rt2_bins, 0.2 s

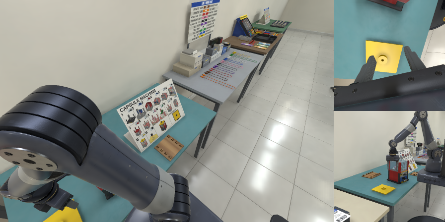R 370 248 943, 0 -1 -100, -94 -35 1, 62. Base. Camera -5 93 1560, 47 -54 -70, -75 -66 0

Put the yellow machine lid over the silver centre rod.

0 135 156 104 128 130 151 94 128 128 128
